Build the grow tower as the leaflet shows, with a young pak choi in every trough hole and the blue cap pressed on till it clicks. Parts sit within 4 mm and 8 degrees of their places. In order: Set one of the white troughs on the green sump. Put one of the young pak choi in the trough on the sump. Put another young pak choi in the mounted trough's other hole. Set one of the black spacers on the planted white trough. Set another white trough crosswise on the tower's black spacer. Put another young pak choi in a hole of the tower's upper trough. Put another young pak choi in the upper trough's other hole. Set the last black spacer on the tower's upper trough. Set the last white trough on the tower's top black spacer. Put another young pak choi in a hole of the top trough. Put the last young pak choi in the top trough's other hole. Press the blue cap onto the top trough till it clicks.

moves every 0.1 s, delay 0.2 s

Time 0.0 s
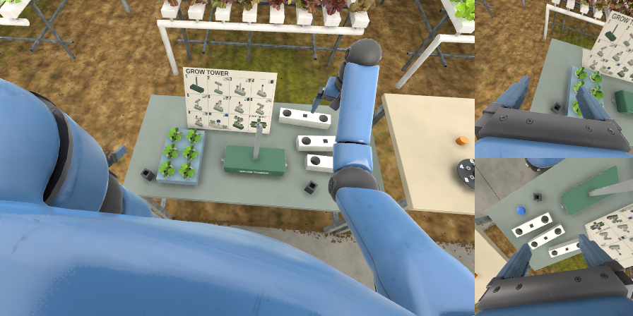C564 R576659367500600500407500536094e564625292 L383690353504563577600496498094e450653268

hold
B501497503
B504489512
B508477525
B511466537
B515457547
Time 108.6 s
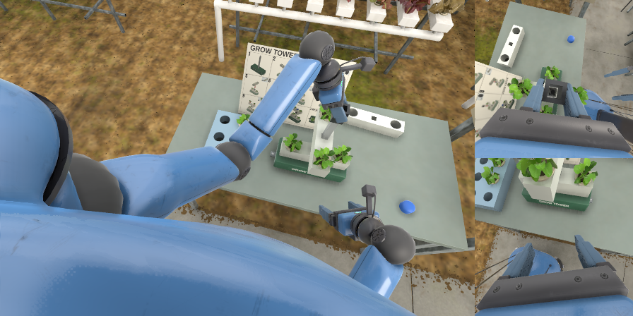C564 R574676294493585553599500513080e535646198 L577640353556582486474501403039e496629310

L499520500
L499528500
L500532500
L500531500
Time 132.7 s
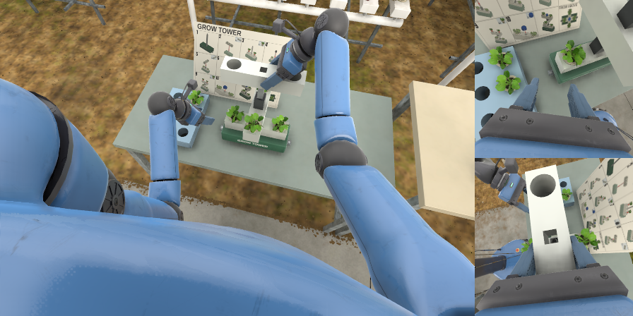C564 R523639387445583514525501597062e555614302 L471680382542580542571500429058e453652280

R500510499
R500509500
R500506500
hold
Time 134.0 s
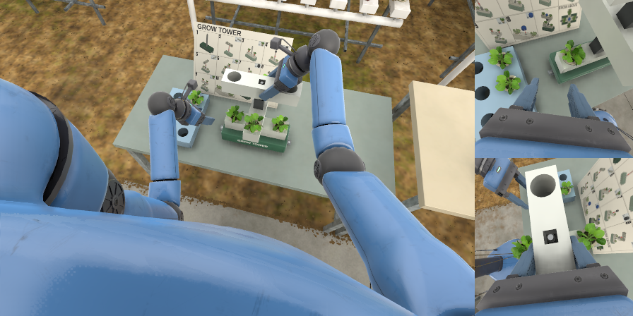C564 R523652387445583514526500597062e554617300 L471680382542580542571500429058e453652280

R499504499
hold
hold
hold
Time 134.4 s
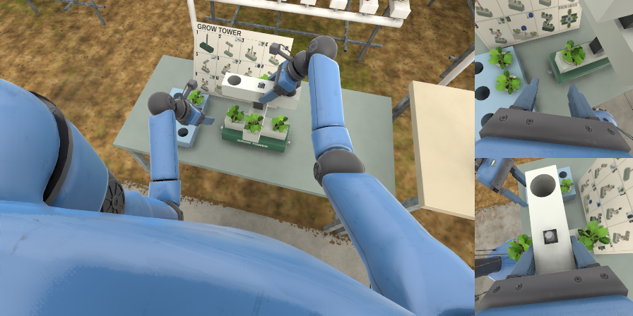C564 R523655387445583514526500597062e555618299 L471680382542580542571500429058e453652280

R500501500500500500518
hold
hold
hold
R500499500
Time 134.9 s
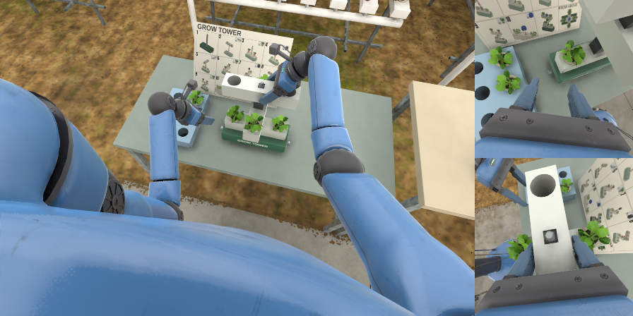C564 R523655387446583514526500597076e555618299 L471680382542580542571500429058e453652280

hold
hold
hold
R503491499 L494503504500499500500
R507481498 L488507510499498501510
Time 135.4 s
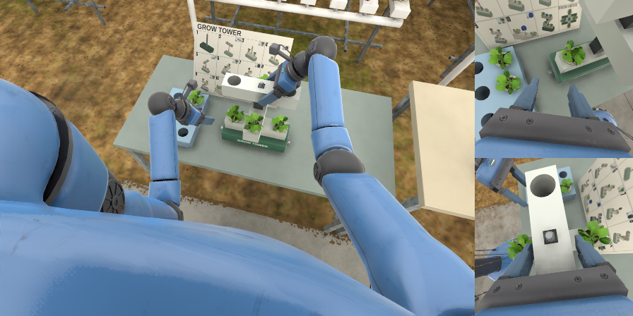C564 R523655387445583514526500597080e554618299 L471680382542580542571500429058e453652280

R511473497 L480510517498496502500
R515469496500502500500 L473514522498494502526
R523469492500505500500 L469517526498493502500
R531474488499509500500 L467518527497493502510
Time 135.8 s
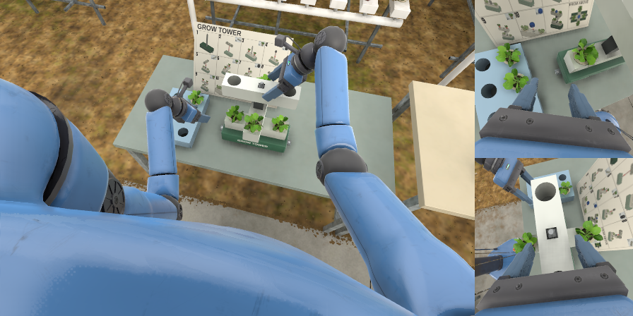C564 R526646386446583515526500597080e556617299 L464684388539582542574500433068e452651284

R539485484499512500500 L468517526497494503500
R543496481500514500500 L472515523498494503500
R545509478500515500500 L479511516499495502500
R544520476500515500500 L487507510499497501500
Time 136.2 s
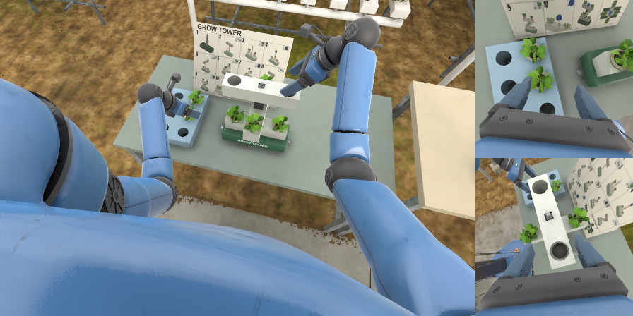C564 R541637380449583523541500591080e562621296 L451692399532585542580499440085e448648295

R541528476500514500500 L493503505
R539532477499514500500
R536534478499514500500
R534536478500513500500
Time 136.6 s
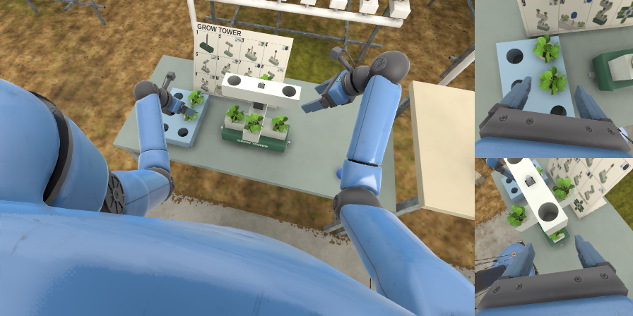C564 R560646370455583534560500580080e568633283 L445695404530586542582500443085e446645301

R533539478500512500500
R531540478500512500500
R530540478500512499500
R530540478500511499500
